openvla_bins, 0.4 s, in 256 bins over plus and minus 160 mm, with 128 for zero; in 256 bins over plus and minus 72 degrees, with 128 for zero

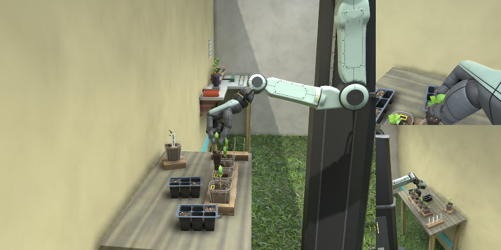R 107 56 1321, -12 97 -19, -96 -7 27, 0, tips 20 44 149, 22 68 150, 8 53 85, -13 49 75. Base. Camera 633, -3 -96 -27

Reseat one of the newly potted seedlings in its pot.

143 165 137 129 128 130 1 128 128 128 128 128 128 128 128 128 128 128 128 128 128 128
